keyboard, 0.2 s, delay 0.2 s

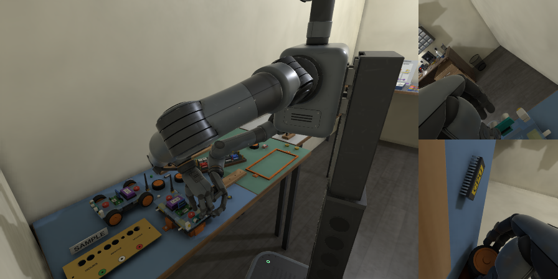R -27 594 665, -62 43 -65, 72 0 -69, 52, tips 16 13 124, 27 81 125, 6 81 125, -14 42 56. L -52 531 587, 3 100 -3, -71 4 70, 24, tips 17 -26 124, 25 -67 124, 6 -67 124, -13 -40 66. Base. Camera 632, -1 42 91, 100 4 0

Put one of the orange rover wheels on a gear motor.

R> a3 f1 s6 i1 e1 j1 x15 thumb 0 -2 1
